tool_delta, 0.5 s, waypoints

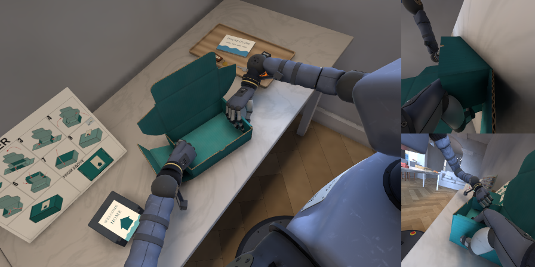R 52 773 507, 1 84 -55, -74 -37 -57, 2, tips 20 37 123, 21 55 125, 3 52 123, -12 50 120, -29 57 109. L -178 772 429, -45 56 70, -84 0 -54, 0, tips 19 -36 108, 20 -49 107, 6 -46 62, -10 -43 56, -22 -42 51. Base. Camera 811, -11 84 53, 99 13 0

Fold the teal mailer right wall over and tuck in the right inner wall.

R490501499509487511498t500499500i500500500m500500500r500500500l500501500 L507500505500498500500t503476483i504517485m500500501r500500500l501500500 B500500500
